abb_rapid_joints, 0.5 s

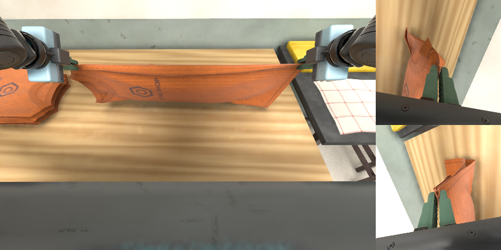R joints 99 66 -77 118 55 -70 -34, 551 -322 254, 66 0 -75, -75 -1 -66, 6. L joints 99 66 -78 120 54 -71 -32, 548 321 254, 66 1 -75, 75 0 66, 5. Torso joints 467. Base. Head 0 57. Camera 143 0 572, 54 0 -84, 0 -100 0
T_ROB_R: MoveAbsJ [98.6,66.1,-77.3,118.4,54.9,-70.4,-34.1], vmax, fine, tool0;
T_ROB_R: g_MoveTo 5.7;
T_ROB_L: MoveAbsJ [99.3,66.3,-78.4,119.5,53.9,-70.6,-32.3], vmax, fine, tool0;
T_ROB_L: g_MoveTo 4.7;
Set_torso [467.4];
Set_base [0.0,0.0,0.0];
Set_head [-0.1,57.2];

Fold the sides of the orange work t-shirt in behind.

T_ROB_R: MoveAbsJ [92.9,73.3,-82.6,130.0,47.0,-67.4,-25.7], vmax, fine, tool0;
T_ROB_R: g_MoveTo 7.2;
T_ROB_L: MoveAbsJ [93.2,73.4,-83.6,131.1,45.2,-67.7,-23.7], vmax, fine, tool0;
T_ROB_L: g_MoveTo 6.7;
Set_torso [468.3];
Set_base [-0.2,0.0,0.0];
